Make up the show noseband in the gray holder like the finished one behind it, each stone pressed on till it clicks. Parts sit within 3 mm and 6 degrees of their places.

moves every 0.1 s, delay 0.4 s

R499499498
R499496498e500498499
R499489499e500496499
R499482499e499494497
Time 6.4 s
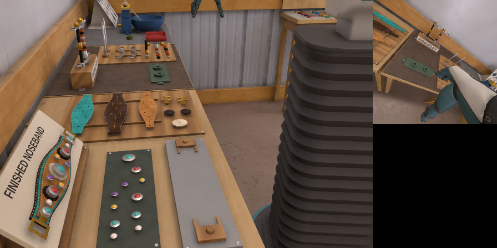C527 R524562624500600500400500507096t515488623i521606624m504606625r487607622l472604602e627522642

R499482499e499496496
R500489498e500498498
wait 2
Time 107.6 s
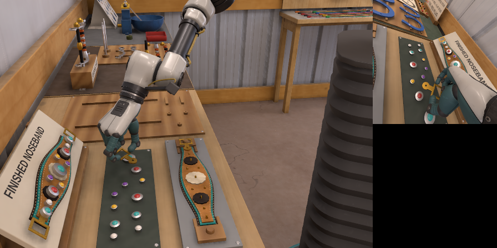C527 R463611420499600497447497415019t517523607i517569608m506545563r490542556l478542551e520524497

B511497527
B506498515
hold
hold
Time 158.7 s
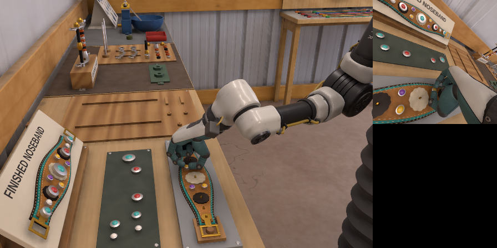C527 R501618424497600501408497540002t518534606i518557608m506545563r489543556l478542551e600577445

Rt500496500i500503500
Rt500494500i499505500
Ri499508500m500499505r500500502l500498503
Rt500499500i500505499m500499506r501497504l500499503
Ri500502499m500500506r500499505l501498505
R500496499t499502500m500500506r500499502l500500503
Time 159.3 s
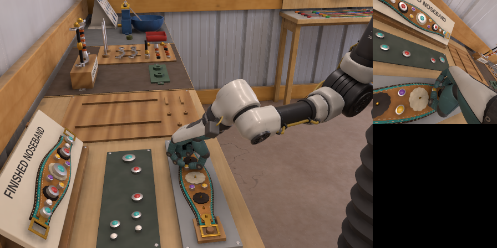C527 R501618424497600501408497540004t518533606i518558608m506545563r489543556l478542551e600577445

R500490499m500500505r500498503l501498503
R498483500500499500500m500499504r500498504l501499503
R488483505500496500500r500499503l501499503
R475488511500493500500t500493500i499506500r500500502
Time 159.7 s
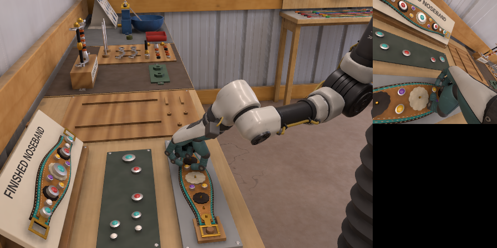C527 R502618424497600501408497540010t518529607i518565608m506544569r490541561l478540555e600577445

R463494516500491500500t499488501i498510500r500501501
R456497519500489500500i499509500r500501501
R453499520500487500500t499495500
R453500520500486500500i500502500r500500501
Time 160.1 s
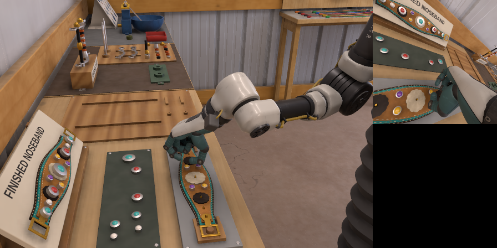C527 R500614425497600501408497538009t517530606i518565608m506543574r490539564l479539559e598576447

R454502520500487501500t500500499
R457503519500489501500
R466504515500492501500
R476504511500494501500
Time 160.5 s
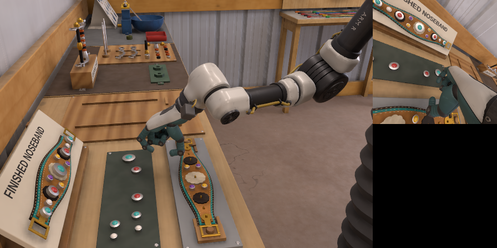C527 R484613432498600501403498524024t516519607i516574608m506543574r490540565l479539559e584570455

R488503505
hold
hold
hold
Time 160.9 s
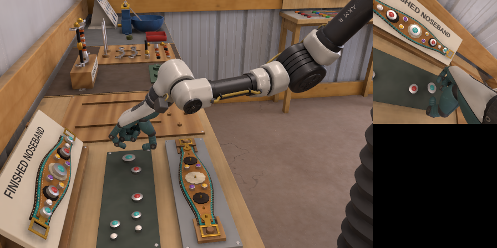C527 R466615440498600500400498508025t516519606i516575608m506543574r490540566l479539560e570564454

hold
R501506499
R501514499
R502517499
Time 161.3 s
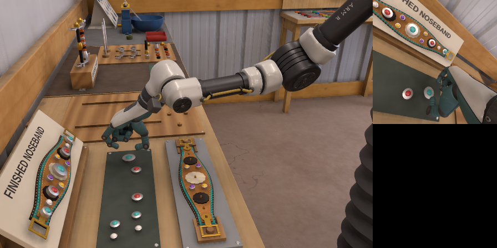C527 R463616441497600500400497506025t516519606i516575608m506543574r490540566l479539560e569563453

R502515499
R501508499
R501502499
hold
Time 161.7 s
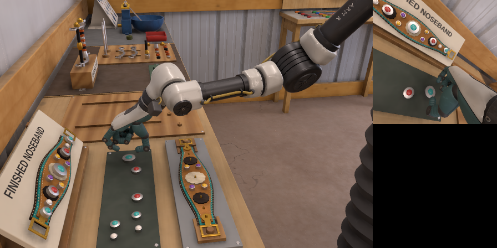C527 R463618441497600500400497507025t516519606i516575608m506543574r490540566l479539560e569564452

Rt500505500i500495500
Rt501510500
Rt501509500i500495500
Ri501495500
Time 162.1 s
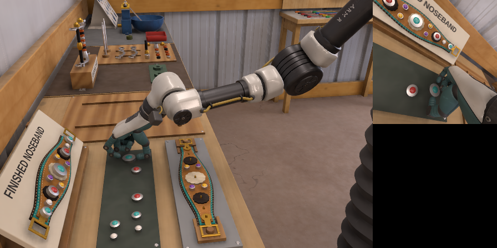C527 R463623441497600500400497507025t516519606i516575608m506543574r490540566l479539560e569565450

Rt499495499i500497499
Rt500498499i501494498m500500499r500500498l500500499
Ri501496498m500500497r500500497l501500497
hold
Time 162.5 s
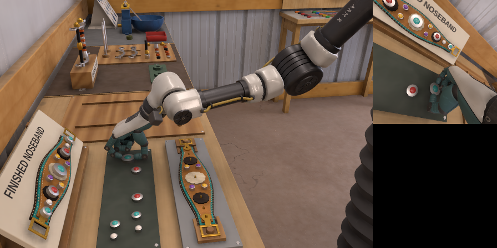C527 R463623441497600500400497507016t517526607i517571608m506543574r490540566l479539560e569565450

Rt500504499i500496499m500500497r500500497
Ri501495499m500500497l500501498
Rt500505499i501494499m500500497r500501497
Rt500505498i501493498m500500497l500501498
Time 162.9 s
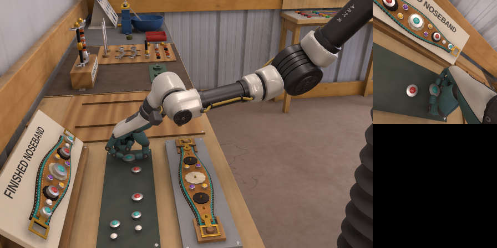C527 R463623441497600500400497507017t517524606i517568607m506543571r490540564l479539557e569565450

Rt500506498i501492498m500500497r500501498l500501498
Rt500507497i501491497r500501498l500501498
Rt500508497m500501498r500501497l500501498
hold
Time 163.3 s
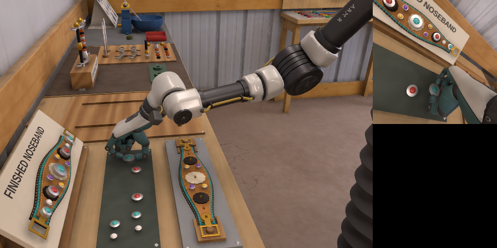C527 R463623441497600500400497507016t517524607i518568608m506543568r490540561l479540555e569565450

R501493500m500501498r500501498l500501498
R501483500
R502474498500499500500
R507470496m500500499r499501499
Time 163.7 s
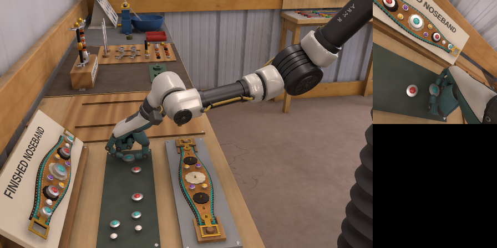C527 R463623441497600500400497507017t517524607i517568608m506544565r490541558l478541553e569565450

R517476490500496500500
R529485482500490500500
R539494476500486500500
R546497472500484500500
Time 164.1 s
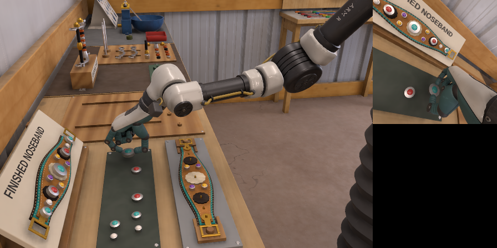C527 R464616441497600500400497506017t517524607i517568608m506545564r490542557l478542551e569564452

R548499470500484500500
R548499469500483500500
R548499469500483499500
R548499469500484499500
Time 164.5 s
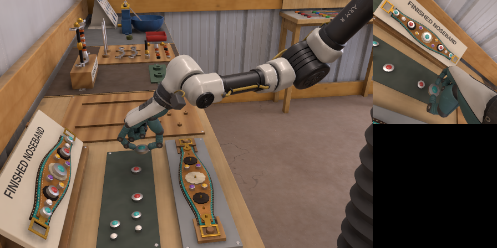C527 R478612432496600500401496490017t517524607i517568608m507545563r490543556l478542551e580565462

R542499473500486499500
R534499478499489500500
R521499486499492500500
R510499493
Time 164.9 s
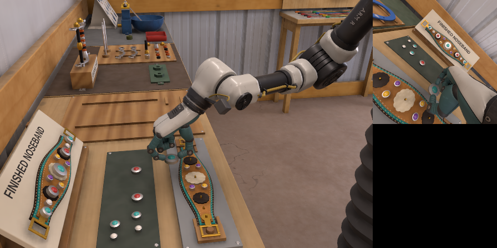C527 R494611422497600500405497470017t517524607i517568608m507545563r490543556l478542551e589567465

hold
hold
hold
R500499499
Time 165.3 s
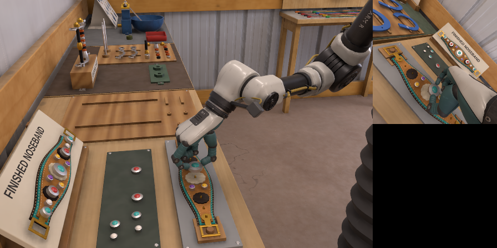C527 R506611415497600499409496458017t517524607i517568608m507545563r490543556l478542551e599569466

R500499498
R499500498
hold
hold
hold
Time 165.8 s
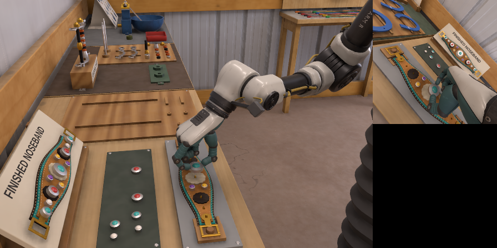C527 R506612414497600498410497457017t517524607i517568608m507545563r490543556l478542551e599569466

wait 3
Rt499507497i502490496
hold
hold
R500504499
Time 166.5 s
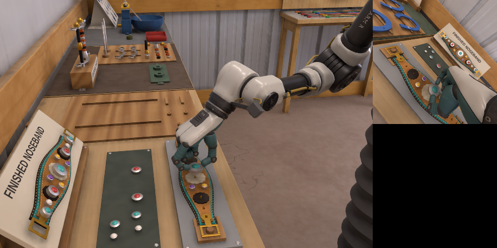C527 R506612414497600498410497457017t517524607i517568608m507545563r490543556l478542551e599569465

R500511499
R500513499
R500511498
hold
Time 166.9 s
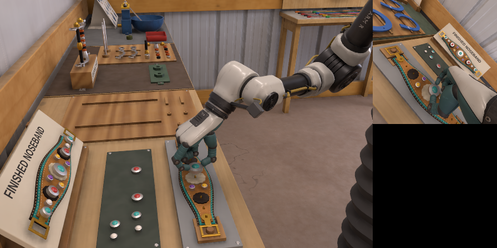C527 R506612414497600498410497457017t516524607i518568608m507545563r490543556l478542551e599569465

R501502499
hold
hold
R500505499t501510496i502488494
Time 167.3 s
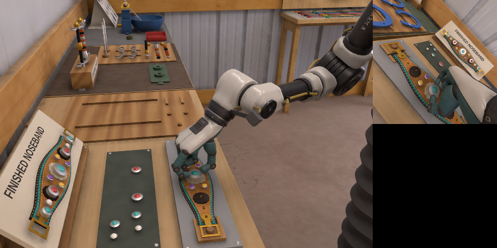C527 R506617414497600498410497457017t516524607i518568608m507545563r490543556l478542551e600571463

R500509499t502517493i503482491m500500501r500500501l501499501
R501513500t502523490i504477487l501499500
R501516500m500501500r501500500
R501516500t503523490i504477488r500500499l500500499
R501515500m500500499
